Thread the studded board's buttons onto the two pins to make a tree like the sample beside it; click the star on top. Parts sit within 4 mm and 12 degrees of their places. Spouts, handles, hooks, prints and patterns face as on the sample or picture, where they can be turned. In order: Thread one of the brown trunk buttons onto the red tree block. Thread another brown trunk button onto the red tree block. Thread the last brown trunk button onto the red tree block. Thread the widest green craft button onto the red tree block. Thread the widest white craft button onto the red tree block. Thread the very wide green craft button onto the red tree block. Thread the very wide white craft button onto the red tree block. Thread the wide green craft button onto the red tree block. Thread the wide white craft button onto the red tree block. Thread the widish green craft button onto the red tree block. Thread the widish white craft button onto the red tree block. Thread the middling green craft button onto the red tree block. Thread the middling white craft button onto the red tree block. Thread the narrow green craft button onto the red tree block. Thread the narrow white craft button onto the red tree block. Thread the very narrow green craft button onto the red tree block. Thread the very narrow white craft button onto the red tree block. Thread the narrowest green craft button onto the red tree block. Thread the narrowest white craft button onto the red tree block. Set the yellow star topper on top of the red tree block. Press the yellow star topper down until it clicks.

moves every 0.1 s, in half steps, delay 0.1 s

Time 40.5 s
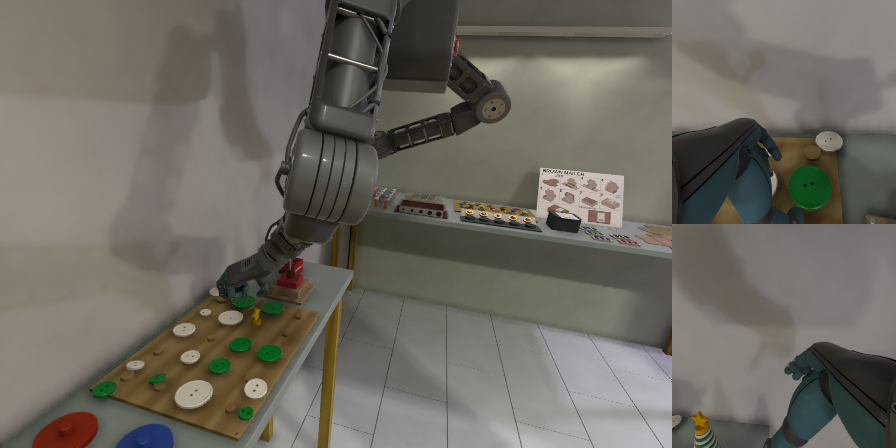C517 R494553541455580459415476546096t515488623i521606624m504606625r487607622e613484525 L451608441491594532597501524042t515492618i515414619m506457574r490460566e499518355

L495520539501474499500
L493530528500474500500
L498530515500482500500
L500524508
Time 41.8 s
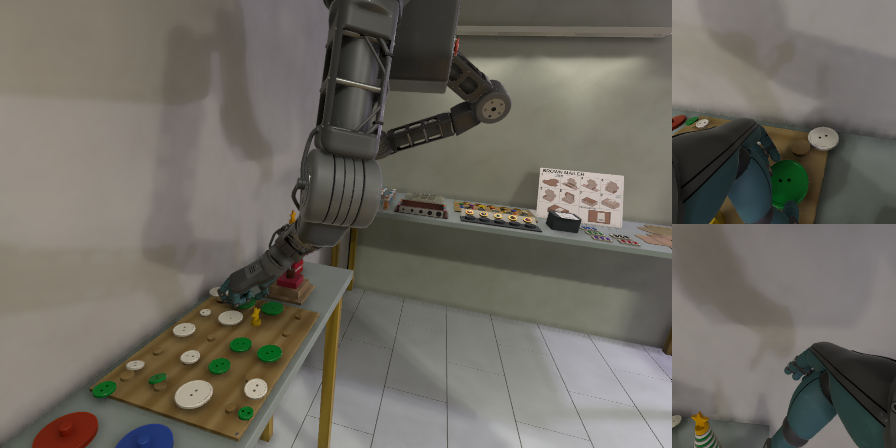C517 R494553541455580459415476546096t515488623i521606624m504606625r487607622e613484525 L449616448485594531591501542034t515487611i515420611m506457574r490460566e503524370

Lt500499500i500500501
Lt500496502i501505501m500500499r500500499
L501492499t500492501i501510499m500500497r500500497
L501482499t501488499i502512497e494496487
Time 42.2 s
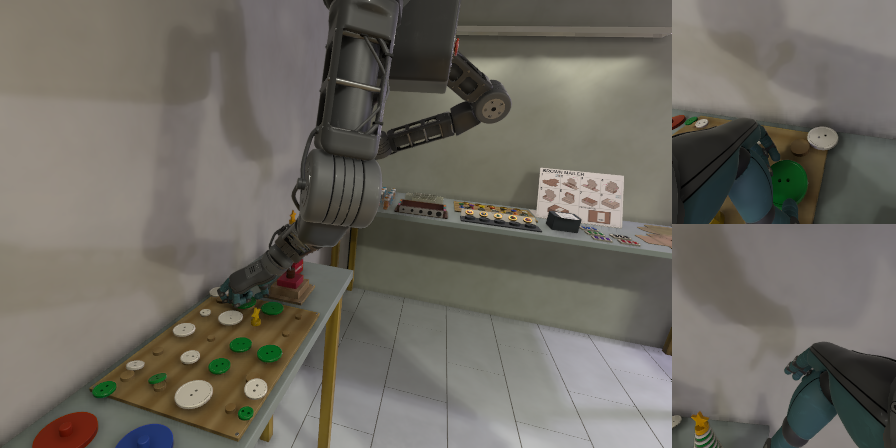C517 R494553541455580459415476546096t515488623i521606624m504606625r487607622e613484525 L449616448485594531591501542033t515486610i516420610m506457574r490460566e503524370

L499466499m500500497r500500497
L497458500m500500497r500500497
L500470500m500500497
Lm500500497r500500497
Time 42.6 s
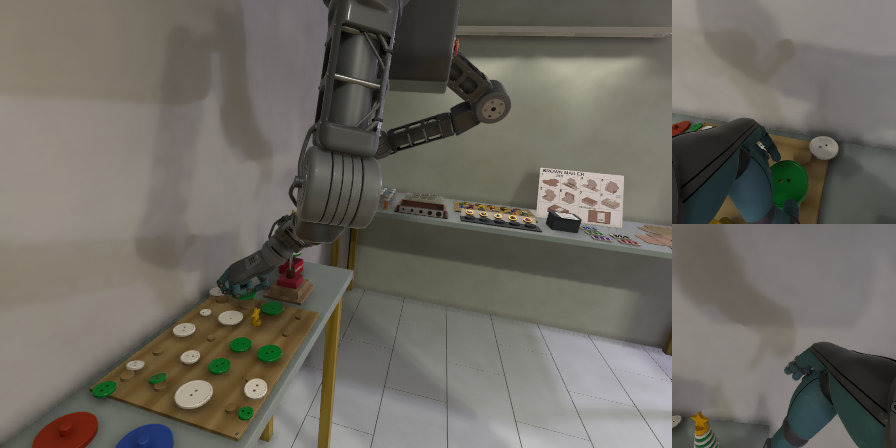C517 R494553541455580459415476546096t515488623i521606624m504606625r487607622e613484525 L449609448485594531591501542033t515487611i516421610m507457569r490459561e502523367

L499498501m500500497
Lm500500497r500499497
L501496501
L501474501500502500500m500499498r500499498
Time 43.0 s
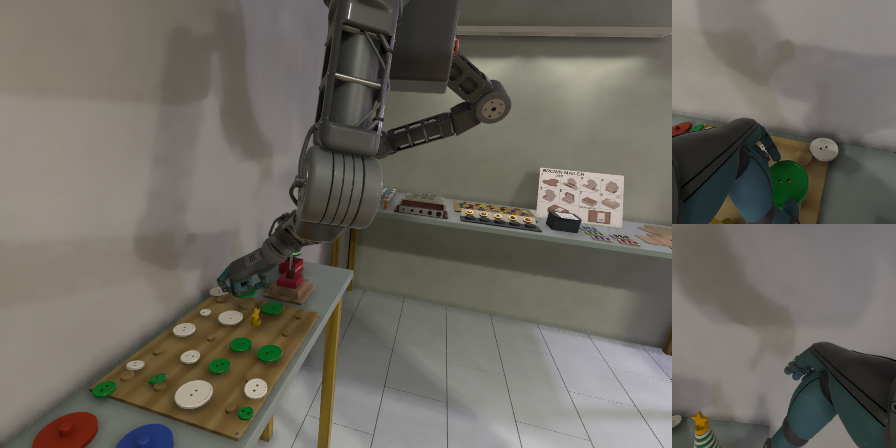C517 R494553541455580459415476546096t515488623i521606624m504606625r487607622e613484525 L449609448485594531591501542033t515487611i516421610m507457566r490459559e502523366

L505448503500504500500
L512418508501512501500
L523400517501520501500m500499499r500499499e491480454
L535396525500528500500e487480458
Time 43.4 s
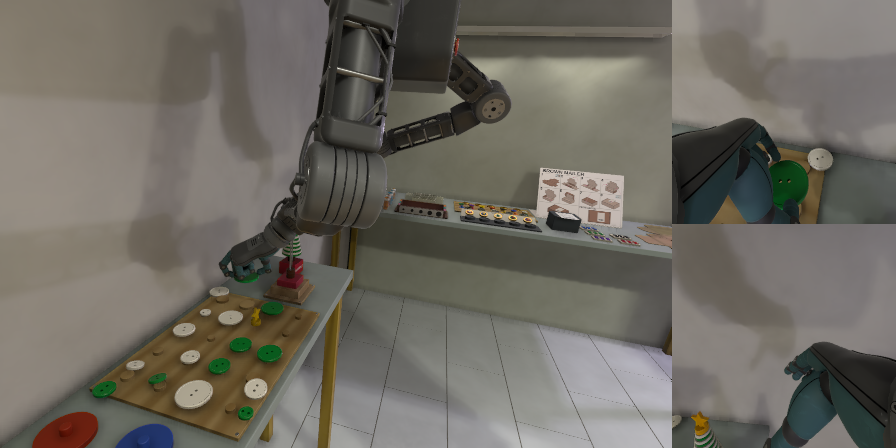C517 R494553541456580459415476546096t515488623i521606624m504606625r487607622e613484525 L451596449487594532593501536033t515487611i516421610m507456564r490458557e503521362

L545400532500530500500e489484467
L561412542503532500500e497490481
L568426549503530500500e500498494
L572448554503526500500
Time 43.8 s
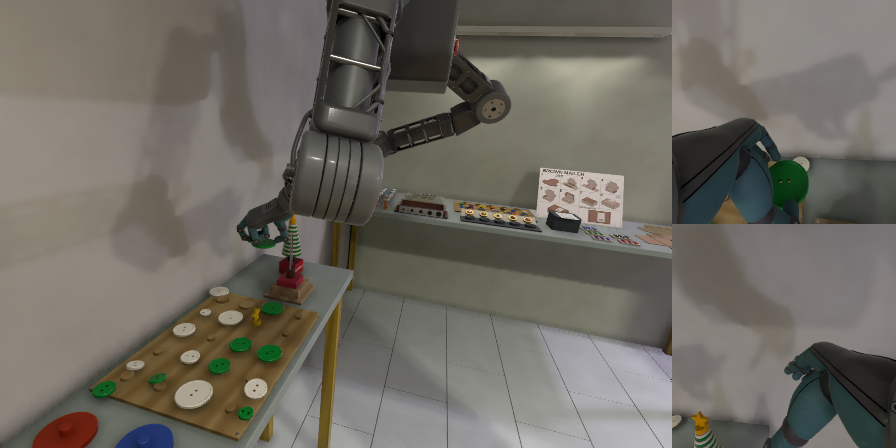C517 R494553541455580459415476546096t515488623i521606624m504606625r487607622e613484525 L460579455493594534598501519033t515487611i516421610m507455563r490457556e501518355

L571468552500520500500
L556492539500512500500
L537506526
hold
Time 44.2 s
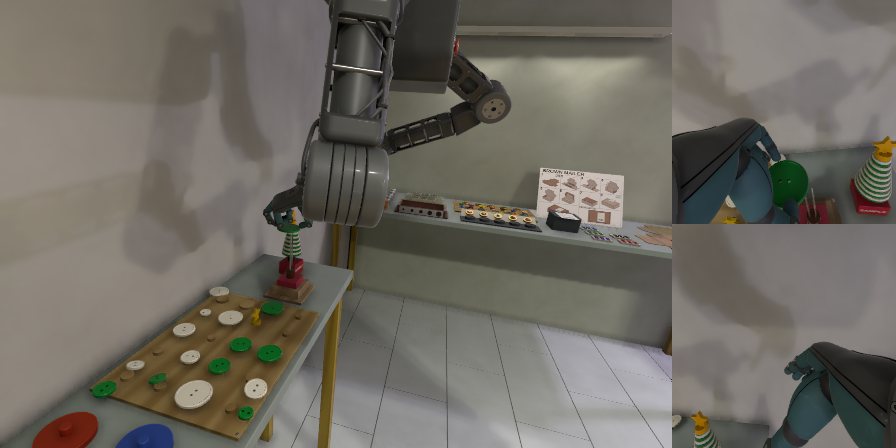C517 R494553541456580459415476546096t515488623i521606624m504606625r487607622e613484525 L474571466498594535600501504033t515487611i516421610m507455563r490457556e504520358

L507504505
hold
hold
L499506517500494500500
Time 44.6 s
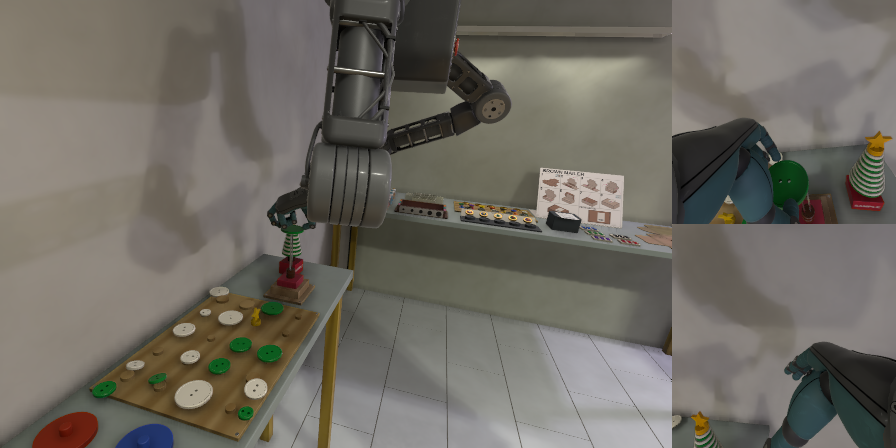C517 R494553541455580459415476546096t515488623i521606624m504606625r487607622e613484525 L476572467498593535600501504033t515487611i516421610m507455563r490457556e505521360

L500512533499490499500
L500514533499492499500
L499512517
L498510504
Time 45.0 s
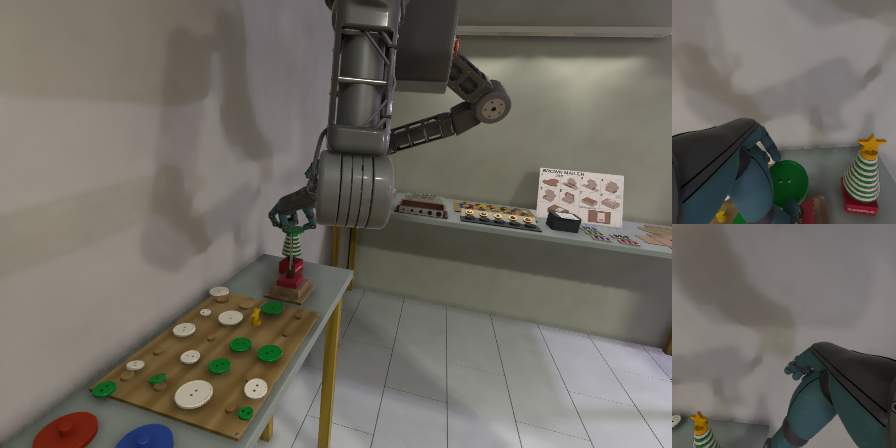C517 R494553541455580459415476546096t515488623i521606624m504606625r487607622e613484525 L476575472497594535600500509033t515487611i516421610m507455563r490457556e507523366

L501508501
L500508500e493500501
L500508500
hold
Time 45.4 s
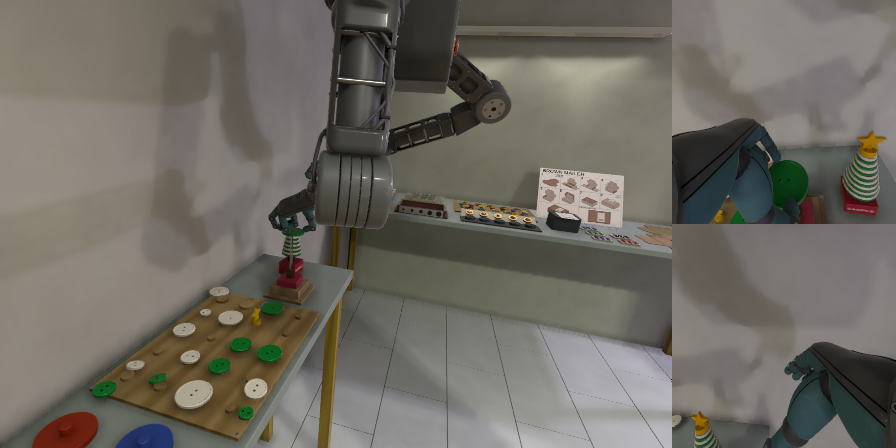C517 R494553541455580459415476546096t515488623i521606624m504606625r487607622e613484525 L476576472496594535600501509034t516487611i516421610m507455563r490457556e507524367

hold
hold
hold
L500514500
L500534500
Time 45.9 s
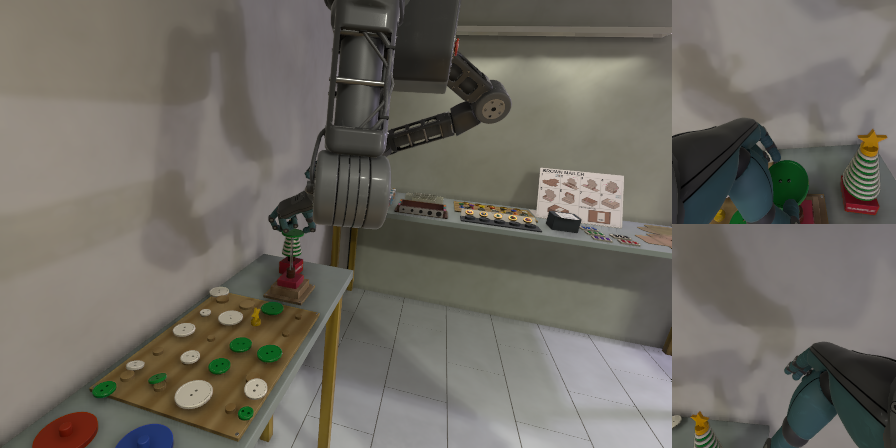C517 R494553541455580459415476546096t515488623i521606624m504606625r487607622e613484525 L476577472497594535600500509034t516487611i516421610m507455563r490457556e507524367

L501558499
L500576500e499504514
L500586500e496504520
L500582500e497506521
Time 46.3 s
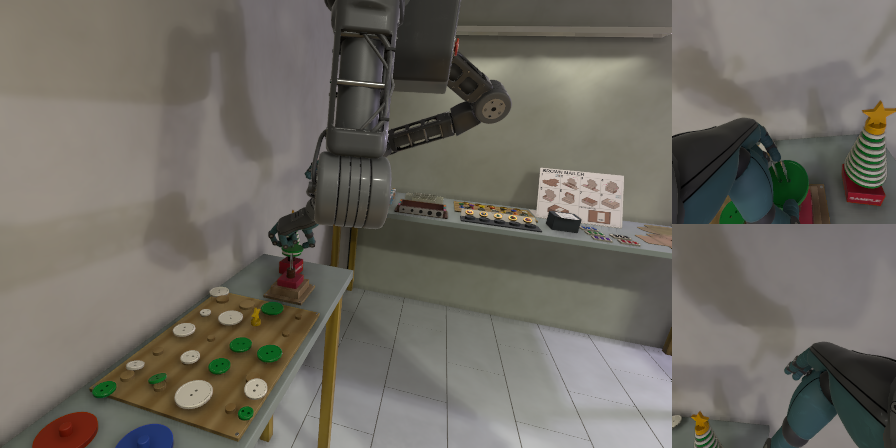C517 R494553541456580459415476546096t515488623i521606624m504606625r487607622e613484525 L476590472497594535600500509034t516487611i516421610m507455563r490457556e507524368

L501562499e499504517
L501540499
L500518500
hold
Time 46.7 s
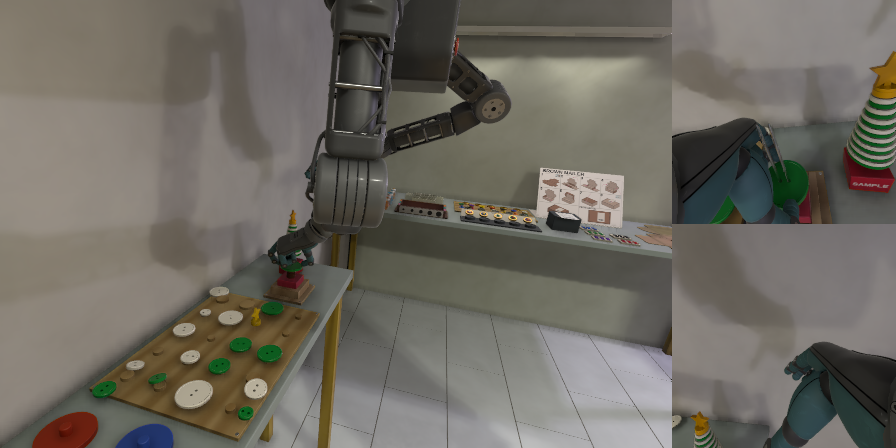C517 R494553541455580459415476546096t515488623i521606624m504606625r487607622e613484525 L476601472497594535600500509034t516487611i516421610m507455563r490457556e507525372

hold
hold
L500494500t500494499i500506499
L500488497t501500500i500501500
L499480484t500502504i500498504
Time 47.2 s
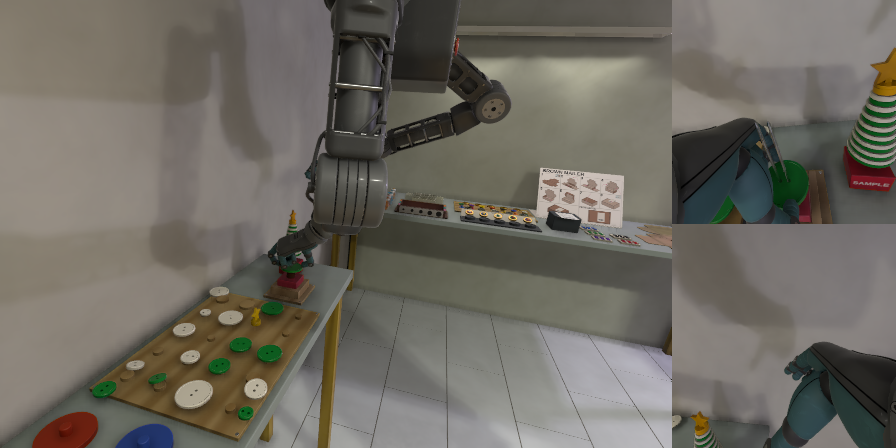C517 R494553541455580459415476546096t515488623i521606624m504606625r487607622e613484525 L476601472497594535600500509034t516487611i516421610m507455563r490457556e507525372

L498476464500498500500t500504506i500496507
L494476430500496500500t499505506i500494508m500501502r500501502
L489482403500492500500m500501505r500501505e495468416
L480488384500488500500i500498502m500502507r500502506e491460409
